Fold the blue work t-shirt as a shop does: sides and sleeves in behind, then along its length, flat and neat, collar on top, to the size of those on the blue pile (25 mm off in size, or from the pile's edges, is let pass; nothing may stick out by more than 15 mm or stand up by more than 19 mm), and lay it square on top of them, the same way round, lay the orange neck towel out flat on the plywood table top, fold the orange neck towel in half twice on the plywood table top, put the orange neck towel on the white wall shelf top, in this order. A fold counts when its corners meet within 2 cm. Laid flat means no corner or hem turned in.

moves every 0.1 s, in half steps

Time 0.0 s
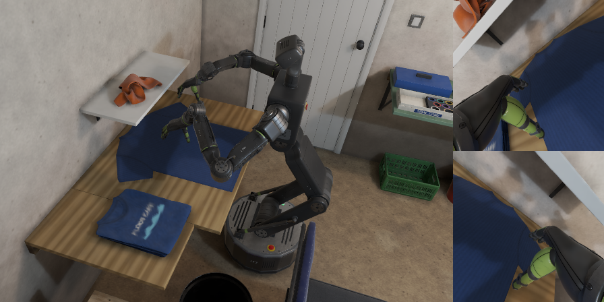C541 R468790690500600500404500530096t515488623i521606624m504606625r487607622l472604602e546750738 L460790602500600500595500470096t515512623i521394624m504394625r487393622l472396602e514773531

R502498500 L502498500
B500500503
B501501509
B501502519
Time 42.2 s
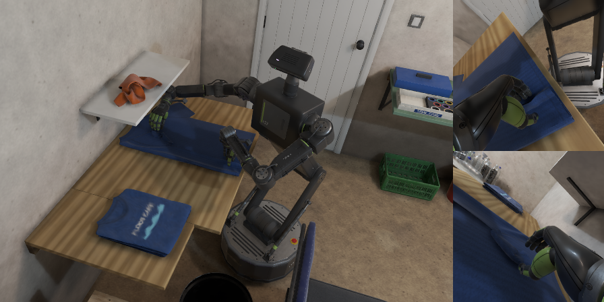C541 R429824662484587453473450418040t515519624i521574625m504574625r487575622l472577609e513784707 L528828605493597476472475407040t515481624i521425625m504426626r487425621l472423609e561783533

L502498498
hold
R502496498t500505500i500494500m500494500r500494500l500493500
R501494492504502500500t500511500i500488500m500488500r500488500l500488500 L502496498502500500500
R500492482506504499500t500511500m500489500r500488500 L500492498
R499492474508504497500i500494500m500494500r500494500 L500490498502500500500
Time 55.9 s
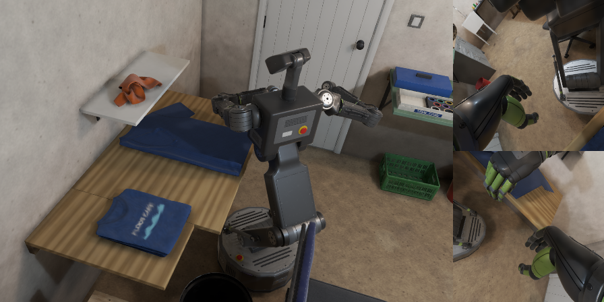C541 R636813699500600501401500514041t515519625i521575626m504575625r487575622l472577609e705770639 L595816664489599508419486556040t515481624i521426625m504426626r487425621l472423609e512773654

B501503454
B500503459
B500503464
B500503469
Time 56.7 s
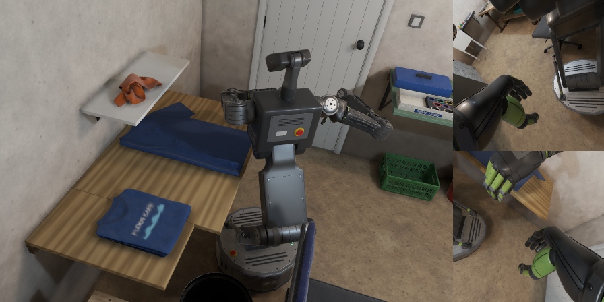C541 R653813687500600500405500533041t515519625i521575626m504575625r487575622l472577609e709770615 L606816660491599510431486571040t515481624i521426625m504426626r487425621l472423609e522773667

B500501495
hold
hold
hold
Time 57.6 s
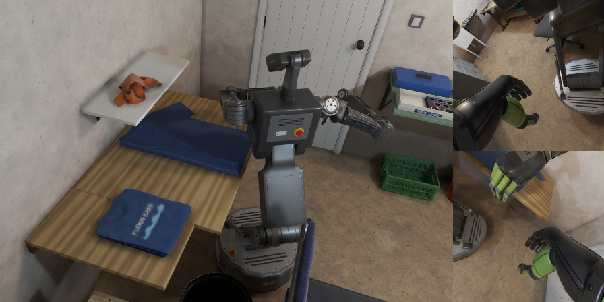C541 R653813686500600500405500531041t515519625i521575626m504575625r487575622l472577609e709770615 L604815662491599510428487568044t515483624i521424625m504424626r487423621l473421609e519771668

R488496499500494500500 L476494521498486498500
R486496498500492500500 L473492525498484498500
R486494498500490500500 L471492527498480498500
R484494498500490500500 L467492529500478498500
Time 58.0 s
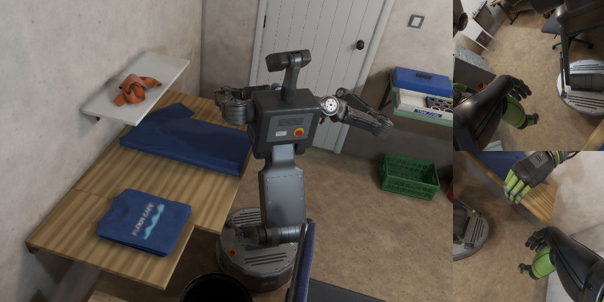C541 R650812686500600500403500525041t515519625i521575626m504575625r487575622l472577609e710768618 L599814668492599507420489558044t515483624i521424625m504423626r487423621l472421609e512771667

R482496498500488500500 L462492532500476496500
R478496496500488500500 L460492536500474496500
R476494497500486500500 L455494539498472496500
R474494497500486500500 L453492541498470496500
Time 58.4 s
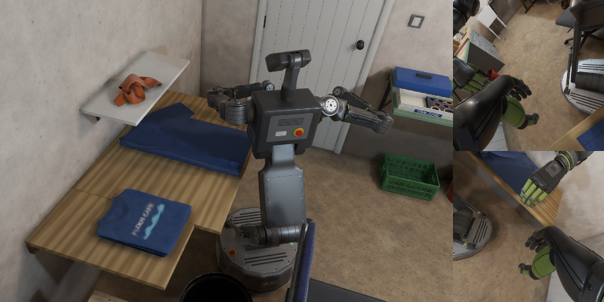C541 R646812686500600500401500516041t515519625i521575626m504575625r487575622l472577609e711765623 L590812676493600505409492542044t515483624i521424625m504423626r487423621l472421609e502771664

R472494495500486500500 L449494543498468496500
R470494495500484500500 L445494542498466496500
R466496494500482500500 L441494542498466496500e448492476
R464496494500482502500 L439494542498464496500
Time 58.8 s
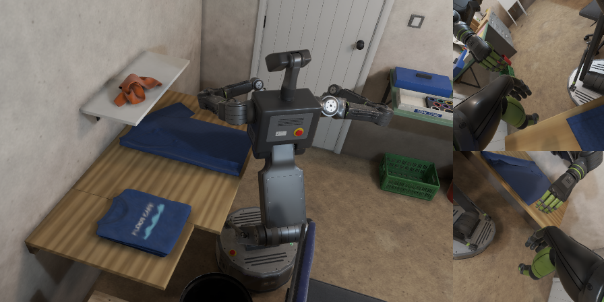C541 R640811685501600500400501504041t515519625i521575626m504575625r487575622l472577609e711758631 L579811686496600502402495518044t515483624i521424625m504423626r487423621l472421609e491771659

R464496494500484502500 L439496542498464496500
R464496494500484500500 L440498538498464496500
R462496494500482500500 L438496537500464496500
R460496494500482500500 L436496535500466496500
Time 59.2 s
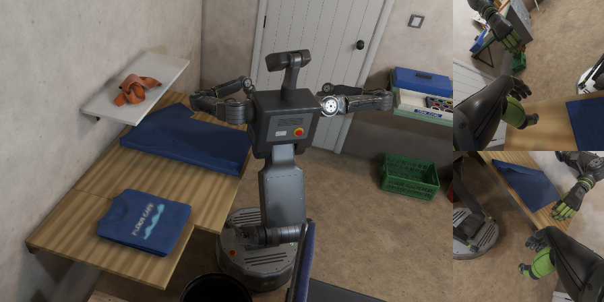C541 R632811684501600500400501491041t515519625i521575626m504575625r487575622l472577609e710742643 L566811695499600501400499490044t515483624i521424625m504423626r487423621l472421609e481770653

R460498494500484502500 L434500533500468498500
R460498494502484502500 L434502531500470498500
R459498491502482502500 L434502531500472498500
R457498491500480502500 L432504531502474498500
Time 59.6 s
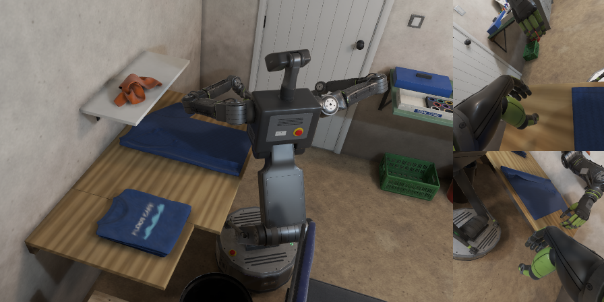C541 R623811683500600500402500478041t515519625i521575626m504575625r487575622l472577609e702729656 L552811702501600500405501468044t515483624i521424625m504423626r487423621l472421609e474770646

R453500491500478500500 L430506531502474498500
R449500490500478500500 L430510531502474498500
R447500488500478502500 L430512531502476498500e477492475
R445500488500478502500 L428512530502474498500e478490478
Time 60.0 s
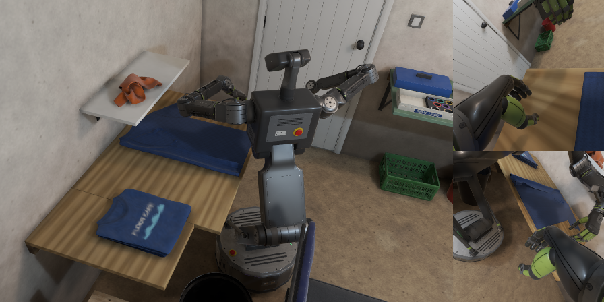C541 R613811682500600500407500462041t515519625i521575626m504575625r487575622l472577609e692724669 L537813710502600502413503450044t515483624i521424625m504423626r487423621l472421609e468770640

R443502488500478502500 L428510528502474500500e482498478
R441504486500476500500 L429514526502474500500e486504478
R441504486500478500500 L431514527502474498500e488502481
R443502488500480502500 L435512525502476498500
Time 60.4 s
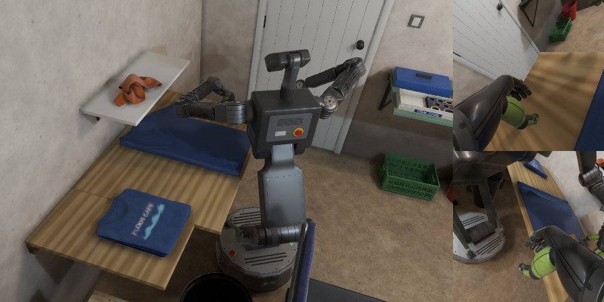C541 R600812680501600500415501447041t515519625i521575626m504575625r487575622l472577609e679723681 L522816717503600503425504434044t515483624i521424625m504423626r487423621l472421609e465769635

R465502490500488502500 L460508514502486500500
hold
R502498498 L502496498500500500500
L502496498500500500500
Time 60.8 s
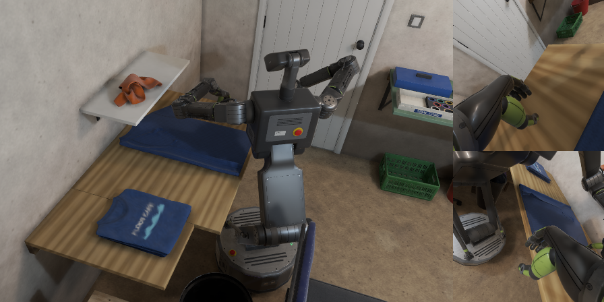C541 R595813679500600500418500442041t515519625i521575626m504575625r487575622l472577609e674723684 L517818719503600504429505430044t515483624i521424625m504423626r487423621l472421609e464770634

hold
hold
hold
R502498498 L504498498
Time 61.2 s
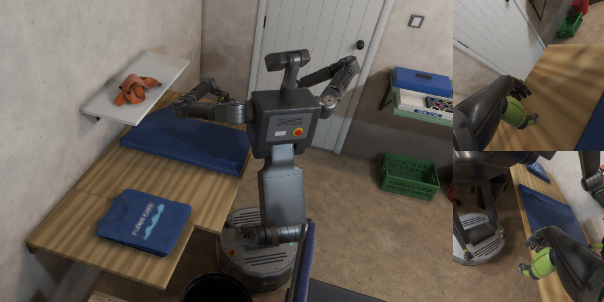C541 R596813679500600500418500443041t515519625i521575626m504575625r487575622l472577609e674723684 L517818719503600504429505430044t515483624i521424625m504423626r487423621l472421609e464770634

R504500498
hold
hold
hold
R500498500
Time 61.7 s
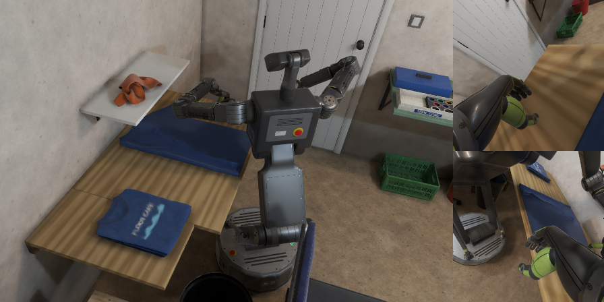C541 R596813679500600500418500443041t515519625i521575626m504575625r487575622l472577609e674723684 L517818719503600504429505430044t515483624i521424625m504423626r487423621l472421609e464770634

R506498503
R513496507502502498500
R521496512502504498500
R530496517504504498500e522494484
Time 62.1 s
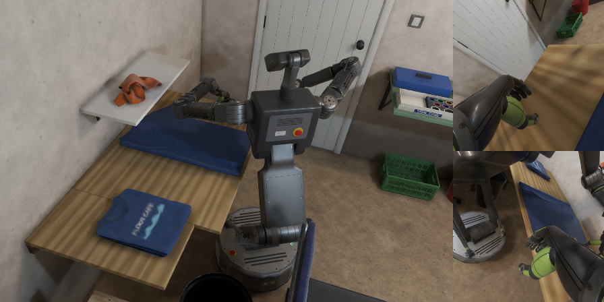C541 R599813681501600501417501444041t515519625i521575626m504575625r487575622l472577609e677723682 L517818719503600504429505430044t515483624i521424625m504423626r487423621l472421609e464770634

R540496522504506498500e528492479 L502498498
R548494525504510498500e535494472
R555492526504510498500e544498465
R562492525504510500500e545500461
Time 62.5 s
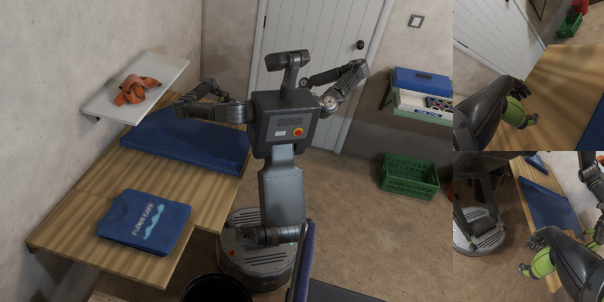C541 R610811687501600504414503450041t515519625i521575626m504575625r487575622l472577609e685722676 L517818719503600504429505430044t515483624i521424625m504423626r487423621l472421609e464770634

R566492523502512500500e547502457
R568494520502514502500e550510451
R571498514502512504500e552516445
R570500506501512506500e551524441
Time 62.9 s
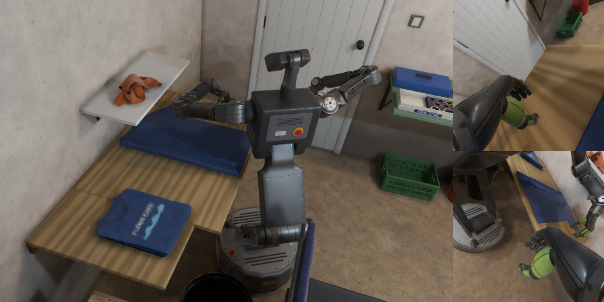C541 R625811691498600505409501458041t515519625i521575626m504575625r487575622l472577609e696725664 L517818719503600504429505430044t515483624i521424625m504423626r487423621l472421609e464770634

R566502499499512508500e549534439
R559508492497512512500e545544439
R550514483496510516500e541552436
R537518476496506520500e535564437
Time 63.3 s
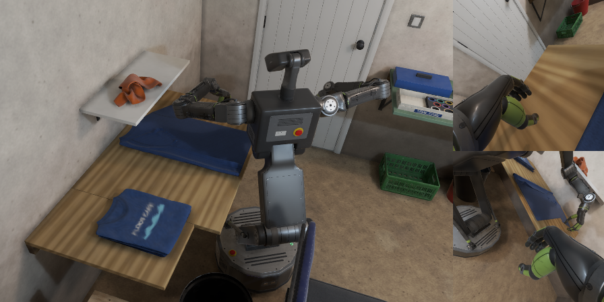C541 R637814689488599504407490466041t515519625i521575626m504575625r487575622l472577609e707734649 L518818719503600504429505430044t515483624i521424625m504423626r487423621l472421609e464770634

R519522470495504526500e529576439
R502528464495502530500e516584441
R486530462495498532500e507596451
R466528464496494534500e496602461
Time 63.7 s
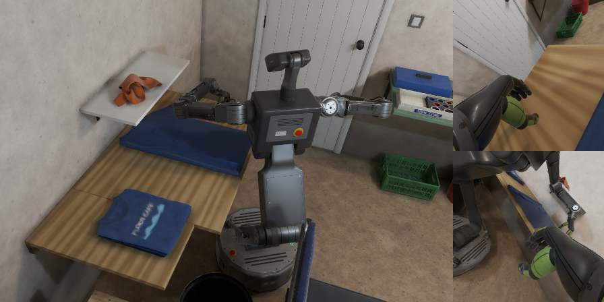C541 R635820682465594500412467466041t515519625i521575626m504575625r487575622l472577609e711754637 L518818719503600504429505430044t515483624i521424625m504423626r487423621l472421609e464770634

R447526466496490536500e483608472
R433526469492488533500
R420520477493486529500
R413514484493482523500
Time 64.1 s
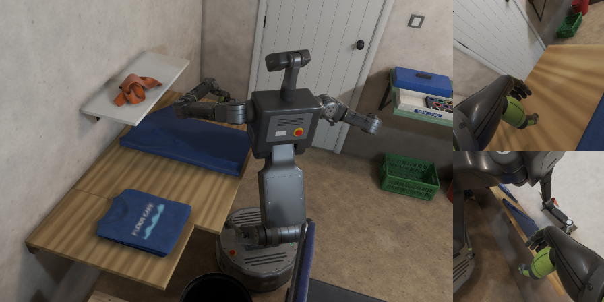C541 R619825676444582492426446460041t515519625i521575626m504575625r487575622l472577609e705777633 L518818719503600504429505430044t515483624i521424625m504423626r487423621l472421609e464770634

R409510490492480515500
R408504496493476507500
R408498498496474502500
R408492498498474498500
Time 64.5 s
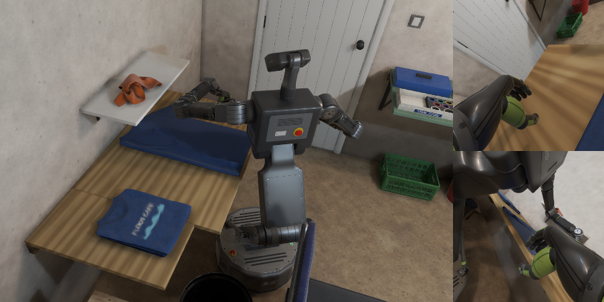C541 R598825675443579477438440449041t515519625i521575626m504575625r487575622l472577609e690795644 L517818719503600504429505430044t515483624i521424625m504423626r487423621l472421609e464770634

R410488496501472494500
R412484496503470490500
R416480497507470487500
R422478497512472485500
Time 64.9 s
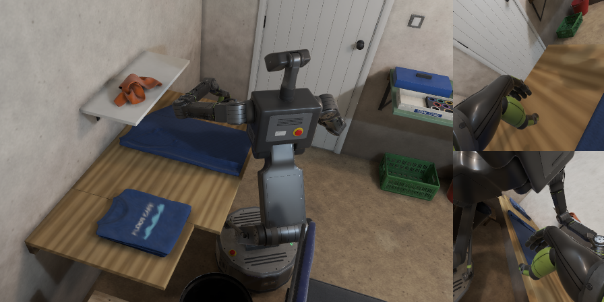C541 R580822674456584469446447434041t515519625i521575626m504575625r487575622l472577609e671801659 L517818719503600504429505430044t515483624i521424625m504423626r487423621l472421609e464770634

R428476496514474483500
R434474495516474484500
R442474496518476482500
R450474497520480482500
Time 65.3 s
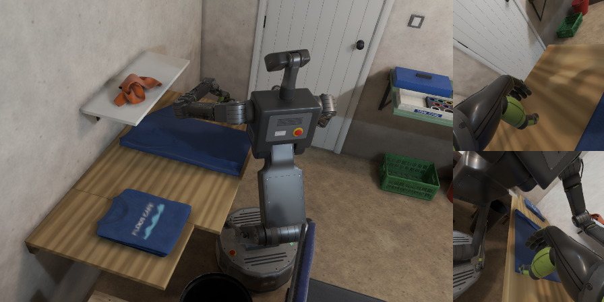C541 R566818674474593473454463419041t515519625i521575626m504575625r487575622l472577609e653799673 L517818719503600504429505430044t515483624i521424625m504423626r487423621l472421609e464770634

R456476497520482482500e434466547
R462478498520484482500e441462544
R470480501520486484500
R474480499520488486500
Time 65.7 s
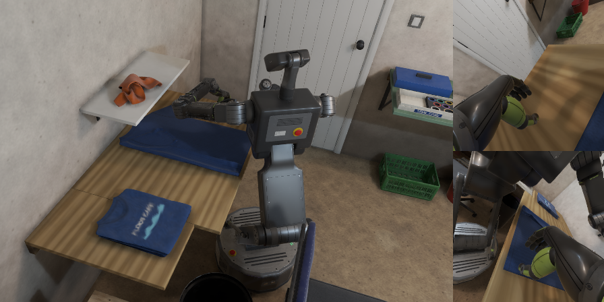C541 R559814674489598485461482410041t515519625i521575626m504575625r487575622l472577609e640791682 L517818719503600504429505430044t515483624i521424625m504423626r487423621l472421609e464770634

R478482500517490488500
R484486500515494490500
R490488501511496491500
R492490499509496495500
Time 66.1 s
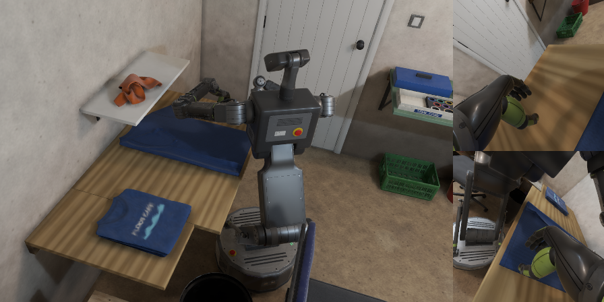C541 R556811675498600495464494407041t515519625i521575626m504575625r487575622l472577609e632786685 L517818719503600504429505430044t515483624i521424625m504423626r487423621l472421609e464770634

R496492500506498497500
hold
R502498498
hold
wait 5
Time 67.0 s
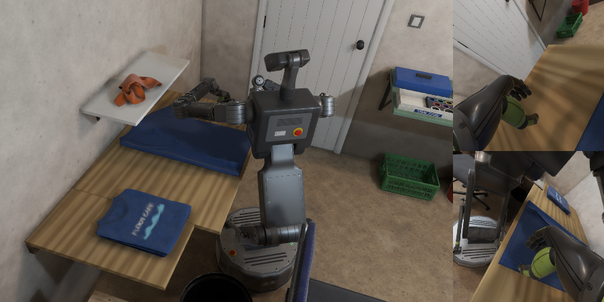C541 R555811675499600497464496407041t515519625i521575626m504575625r487575622l472577609e631785686 L517818719503600504429505430044t515483624i521424625m504423626r487423621l472421609e464770634

R502502498e503490506 L490500503500496500500
R502504498500498500500e505486509 L475502507500492500500
R498506500e501488506 L459506510500486500500
R496510498e500492504 L448508512502482500500
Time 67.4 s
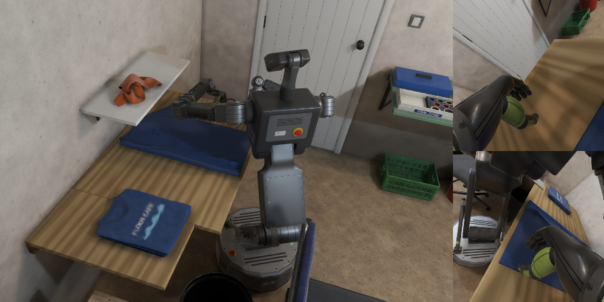C541 R555812675499600497465496406041t515519625i521575626m504575625r487575622l472577609e631783687 L510819721503600504435505424044t515483624i521424625m504423626r487423621l472421609e463770633

R496514498500498502500 L436510517502480498500
R496516498 L427510520502478498500
R496516498500498500500 L423512520500476500500
R496516498 L424510518500476500500
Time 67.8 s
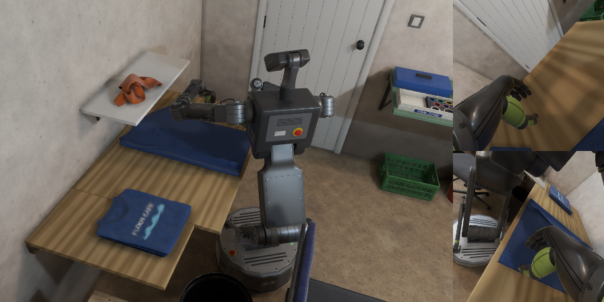C541 R553816675499600496467496406041t515519625i521575626m504575625r487575622l472577609e631784687 L494822726504600505449506415044t515483624i521424625m504423626r487423621l472421609e462770631

R496518498500498500500 L424508518502478502500
R496518498 L424506518502482504500
R496516498500498500500 L424506516500484504500
R496516498500496500500 L424504516499484506500
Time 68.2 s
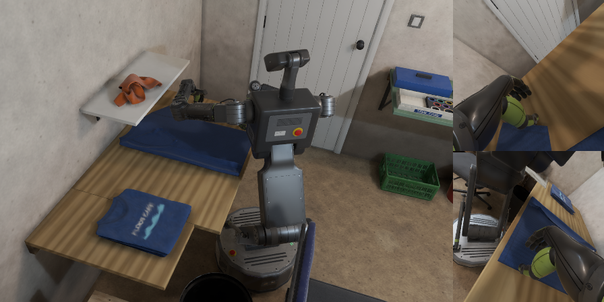C541 R552820675499600496468496405041t515519625i521575626m504575625r487575622l472577609e629785686 L477824730501600506461506408044t515483624i521424625m504423626r487423621l472421609e462770631

R496516498 L422504514499484506500
R496516500 L424504512499486506500
R498514500502498502500 L431504509500486504500e508492519
R498512498 L443502506500488504500
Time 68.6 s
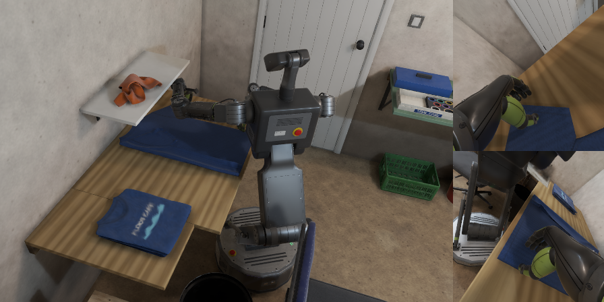C541 R551824675499600497470496405041t515519625i521575626m504575625r487575622l472577609e628786685 L460825733498600505471504404044t515483624i521424625m504423626r487423621l472421609e464769634

R498508498500498500500 L455498505500490504500
R500506498 L470498503500494502500
L484498500500496502500
hold
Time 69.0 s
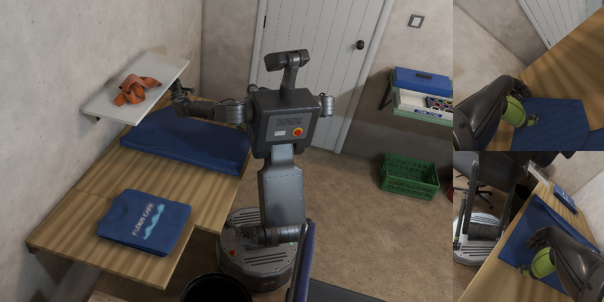C541 R550825675499600496470496405041t515519625i521575626m504575625r487575622l472577609e627787685 L454826734496600504475503403044t515483624i521424625m504423626r487423621l472421609e465768636

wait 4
L504496498
hold
hold
hold
R500502496 L498498498
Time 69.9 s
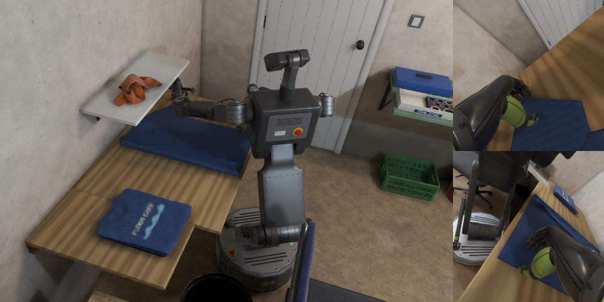C541 R550825675499600496470496405041t515519625i521575626m504575625r487575622l472577609e627787685 L455826734496600504475503403044t515483624i521424625m504423626r487423621l472421609e465768636

R500506496 L494502499
R501510494 L492508503500502500500
R501512494502500500500 L490510503
R501512494 L488508503
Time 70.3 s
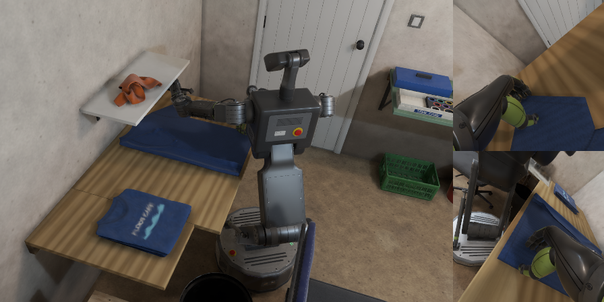C541 R550828674499600497470497405041t515519625i521575626m504575625r487575622l472577609e627788684 L452828734496600504474503404044t515483624i521424625m504423626r487423621l472421609e467769638

R501512494 L486508502500502502500
R501510494 L488508501
R502508496 L494504499
L498500498
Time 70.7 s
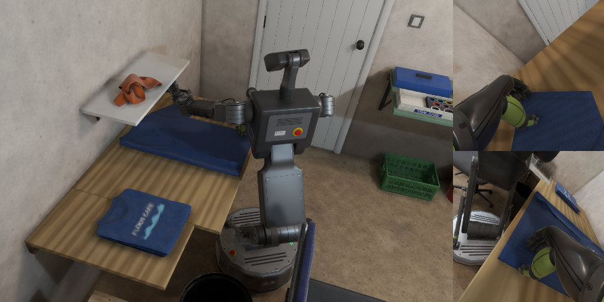C541 R550830673499600497470497405041t515519625i521575626m504575625r487575622l472577609e627789683 L449830735496600504473503404044t515483624i521424625m504423626r487423621l472421609e469769642

R502500498 L502498498
hold
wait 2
R502500498 L502500498
R502504498 L502502498
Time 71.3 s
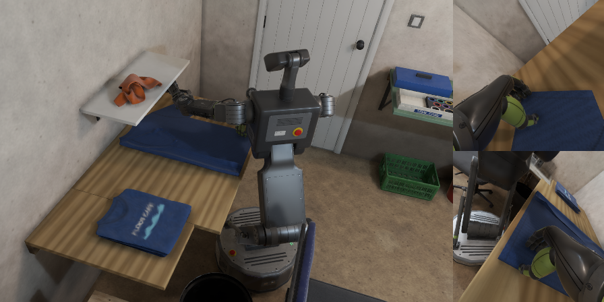C541 R550831673499600497470497405041t515519625i521575626m504575625r487575622l472577609e627789683 L449830735496600504473503404044t515483624i521424625m504423626r487423621l472421609e470770642

R502506498 L502502498
R502504498 L502504496
R502506498
L502504496i501499500
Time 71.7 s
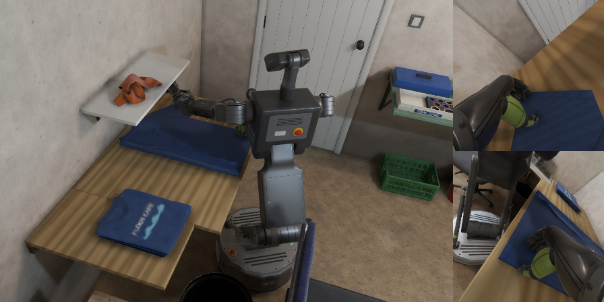C541 R550831673499600498470497405041t515518624i521575626m504575625r487575622l472577609e627789683 L449831735496600505473503404044t515483624i521424625m504423626r487423621l472421609e470770643

hold
R502504500500500500500 L502506498
Li500499500
hold
L502504496
hold
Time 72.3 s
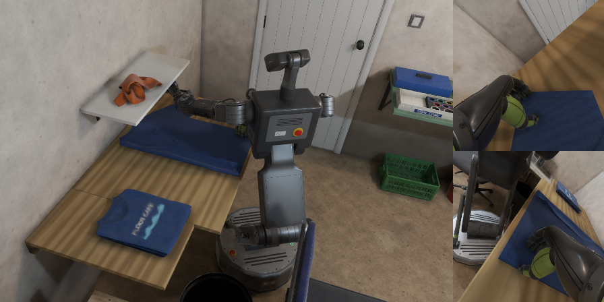C541 R549831673499600498470498405041t515519624i521575626m504575625r487575622l472577609e626789683 L449831736496600504473503404045t515484624i521424625m504423626r487423621l472421609e471770643

hold
R504504498t500506500i500494500m500495500r500494500l500494500 Lt501495500i500504500m500505500r500505500l500506500
R502504496 L501506494t500495500
R501504494i500494500m500495500l500494500 L501506492i500505500m500505500l500506500
R501504492t500506500i500494500m500495500r500494500l500495500 L501506490t500495500i500505500m500506500r500505500l500506500
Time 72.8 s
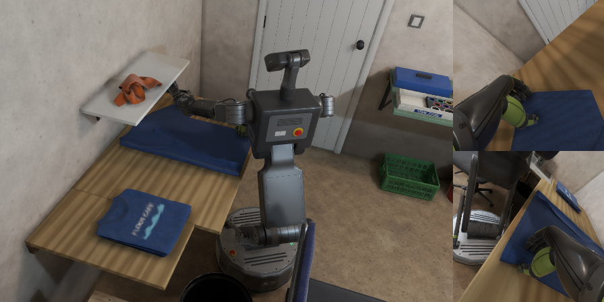C541 R549831672499600498470498405032t515522625i521569626m504570625r487570622l472571609e626789683 L449831735496600504473503404039t515482624i521427625m504428626r487428621l472427609e470770642

R501504492i500494500m500495500r500494500l500495500 L499506490t500495500l500506500
R501504492t500505500i500494500m500495500r500494500l500495500 L499506490t501495500i500504500m500506500r500504500l500505500
R501506492t500506500i500493500m500495500r500494500l501495500 L499506490t500495500i500505500m500506500r500504500l500505500
R501504494t500506500i500493500m500495500r500494500l501495500 L499506490t500495500m500506500r500504500l501505500
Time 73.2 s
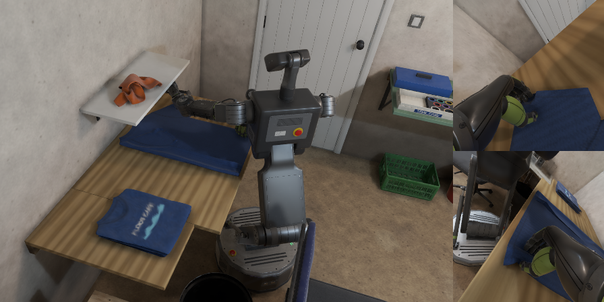C541 R549831671499600498470498405022t515526625i521563626m504564625r487563622l472565609e626790683 L449831734496600505473503404028t515477624i521432625m504435626r487433621l472433609e469770641

R501504494t500506499i500493499m500495500r500494500l500495500 L499506488t500495500i500505500m500506500r500504500l501505500
R501504494t501506499i500492499m500495500r500494500l500495500 L499506488t500495500i500505500m500506500r500504500l500505500
R501504494t501506499i500493499m500495500r500494500l500495500 L499506490t500495500i500505500m500506500r500504500l500505500
R501504494t500504500i500494500m500495500r500494500l500495500 L501506490t500495500i500505500m500506500r500504500l500505500
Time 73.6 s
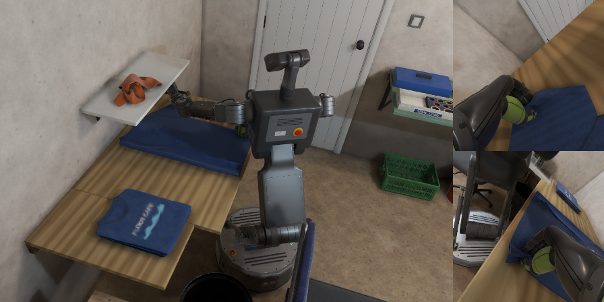C541 R548831670499600497470497405009t515533624i521555626m504558625r487555622l472559609e626790682 L448831733496600505473503404017t515471624i521437625m504442626r487438621l472440609e468770639

R503504494t500504500i500494499m500496500r500494500l500495500 L501506490t500495500i500505500m500506499r500505500l500505500
R503504494t500504500i500494499m500496500r500494499l500495500 L499506490t500495500i500505500m500506499r500505500l500505500
R501504494t501506500i500495499m500496500l500495500 L499506490t500494500i500505500m500506500r500505500l500505500
Rt501506500i500496499m500496500l500495500 L499506488t500494500i500506500m500505500r500505500l500505500
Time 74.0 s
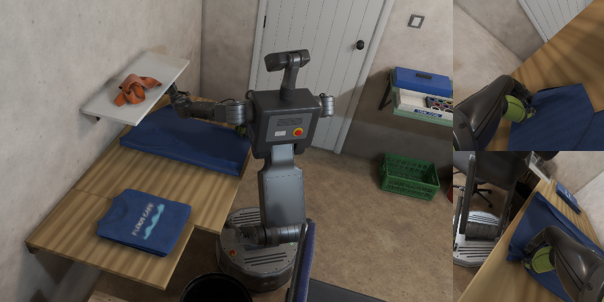C541 R548831669499600498470497405002t514534625i521550625m504553625r487548622l472552609e626790682 L448830731496600505473504404005t515466625i521442626m504449626r487444621l472446609e466771637

Rt501502499m500495500 L499508488t500494500i500506500m500505500r500505500l500505500
Rm500495500 Lt500493499i500506499r500505500
Rt501513497i499495498m500498499 Lt500493499i500507499r500505500
Rt504531488i498487494m500495496 L501506494t500493500i500506499r500505500
